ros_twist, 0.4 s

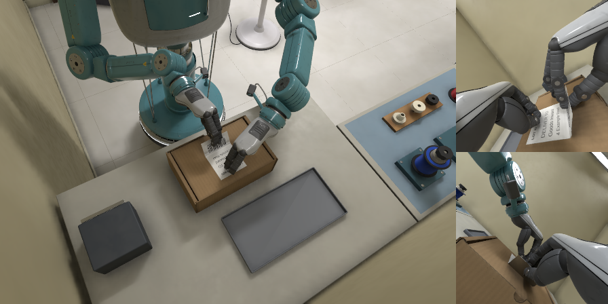R 613 -39 104, 66 12 -75, 73 16 67, 0, tips 15 43 123, 21 52 125, 6 52 125. L 689 -23 95, 17 -44 -88, -55 70 -46, 0, tips 15 -43 123, 22 -51 125, 4 -50 125. Base. Camera 955 -174 742, -41 21 -88, 34 94 7

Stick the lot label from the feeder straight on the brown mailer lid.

right_twist: {linear: {x: 0.002, y: 0.000, z: 0.000}, angular: {x: 0.00, y: 0.00, z: 0.00}}
right_gripper: {position: 0.000}
right_thumb: {thumb_x: -0.007, thumb_y: -0.055, thumb_z: 0.028}
right_index: {index_x: 0.004, index_y: 0.045, index_z: 0.026}
right_middle: {middle_x: 0.001, middle_y: 0.025, middle_z: 0.014}
left_twist: {linear: {x: -0.054, y: -0.011, z: 0.000}, angular: {x: 0.00, y: 0.00, z: 0.00}}
left_gripper: {position: 0.000}
left_thumb: {thumb_x: 0.000, thumb_y: -0.006, thumb_z: 0.000}
left_index: {index_x: -0.001, index_y: 0.000, index_z: 0.000}
left_middle: {middle_x: -0.001, middle_y: 0.000, middle_z: 0.000}
cmd_vel: {linear: {x: 0.000, y: 0.000}, angular: {z: 0.000}}
